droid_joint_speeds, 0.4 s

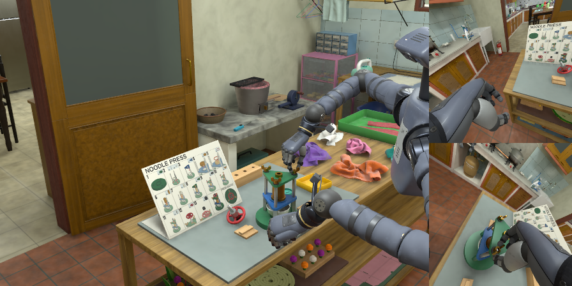R joints 95 67 -109 125 72 -42 19, 456 -191 228, 0 -1 -100, 70 71 -1, 9, tips 14 30 124, 15 64 126, 6 43 74, -10 40 66, -21 39 59. L joints -18 72 10 130 58 -52 58, 441 301 234, 7 -42 -91, -99 -17 0, 15, tips 15 -26 124, 15 -68 125, 7 -43 74, -10 -40 66, -22 -39 59. Torso joints 787. Base. Camera 317 1412 978, 25 -89 -37, -97 -26 -3

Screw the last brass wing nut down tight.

[-0.25, -0.24, 0.24, 0.33, -1.09, -1.06, 2.26, 0.92, 0.000, 0.000, 0.003, 0.000, 0.000, 0.000, 0.000, 0.000, 0.000, 0.000, 0.000, 0.000, 0.000, 0.000, 0.000, 0.01, 0.00, -0.01, -0.01, 0.00, 0.00, 0.00, 0.84, 0.000, 0.000, 0.000, 0.000, 0.000, 0.000, 0.000, 0.000, 0.000, 0.000, 0.000, 0.000, 0.000, 0.000, 0.000, 0.000, 0.000, 0.000, 0.000]
